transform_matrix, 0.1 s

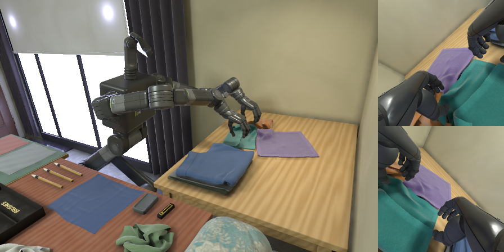R 616 69 852, 9 1 -100, 99 14 9, 36, tips 15 21 125, 21 72 126, 4 72 125, -12 73 122, -28 75 109. L 631 236 855, 9 -2 -100, -98 20 -9, 36, tips 15 -21 124, 21 -72 125, 4 -72 125, -13 -73 122, -28 -75 109. Base. Camera 930 -1066 1413, -42 82 -40, 90 43 -7
right matrix: -0.138 0.987 0.086 0.616 0.990 0.138 0.008 0.069 -0.004 0.086 -0.996 0.852; gripper: 0.036; thumb: 0.015 0.021 0.125; index: 0.021 0.072 0.126; middle: 0.004 0.072 0.125; ring: -0.012 0.073 0.122; little: -0.028 0.075 0.109
left matrix: -0.200 -0.975 0.093 0.631 -0.980 0.200 -0.019 0.236 0.000 -0.094 -0.996 0.855; gripper: 0.036; thumb: 0.015 -0.021 0.124; index: 0.021 -0.072 0.125; middle: 0.004 -0.072 0.125; ring: -0.013 -0.073 0.122; little: -0.028 -0.075 0.109
base: 0.000 0.000 0.000

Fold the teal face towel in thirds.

right matrix: -0.121 0.990 0.076 0.603 0.993 0.121 0.005 0.067 -0.005 0.076 -0.997 0.869; thumb: 0.015 0.022 0.125; ring: -0.012 0.073 0.121
left matrix: -0.192 -0.978 0.083 0.619 -0.981 0.191 -0.019 0.238 0.003 -0.085 -0.996 0.871; ring: -0.012 -0.072 0.122
